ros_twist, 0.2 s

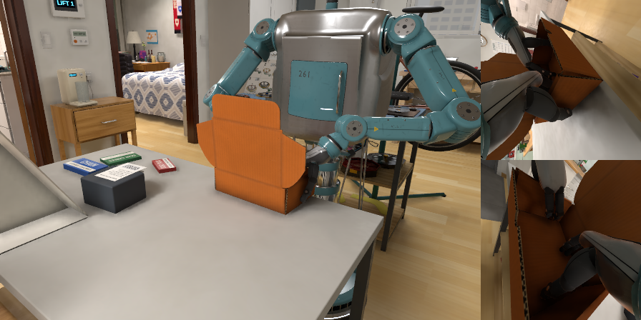R 454 -42 16, 2 0 -100, 73 68 2, 87, tips 15 -5 124, 21 97 126, 3 98 125. L 463 122 27, 49 11 -87, -20 98 1, 26, tips 16 -33 125, 21 -70 125, 5 -78 126. Base. Camera 1199 476 415, -76 -56 -34, -60 80 1

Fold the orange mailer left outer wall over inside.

right_twist: {linear: {x: 0.000, y: 0.000, z: 0.000}, angular: {x: 0.00, y: 0.00, z: 0.00}}
right_gripper: {position: 0.086}
right_thumb: {thumb_x: 0.000, thumb_y: 0.000, thumb_z: 0.000}
right_index: {index_x: 0.000, index_y: 0.000, index_z: 0.000}
right_middle: {middle_x: 0.000, middle_y: 0.000, middle_z: 0.000}
left_twist: {linear: {x: 0.046, y: -0.010, z: -0.003}, angular: {x: 0.06, y: -0.31, z: -0.42}}
left_gripper: {position: 0.007}
left_thumb: {thumb_x: 0.001, thumb_y: -0.012, thumb_z: -0.005}
left_index: {index_x: 0.000, index_y: 0.023, index_z: -0.006}
left_middle: {middle_x: 0.000, middle_y: 0.024, middle_z: 0.000}
cmd_vel: {linear: {x: 0.000, y: 0.000}, angular: {z: 0.00}}
